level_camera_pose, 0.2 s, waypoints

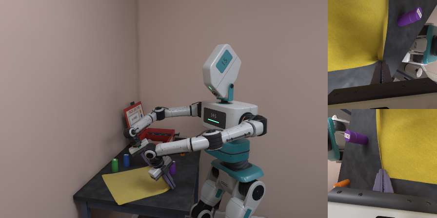R -83 644 1445, 48 86 15, -85 50 -17, 2. L 46 644 1170, 42 86 28, 67 -50 54, 3. Base. Camera 669, 0 19 98, 100 0 0
R479661611548586515415550483002 L512661542542586528567450554003 B500500500

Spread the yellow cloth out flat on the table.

R479661611548586515415550483018 L512661542542586528567450554017
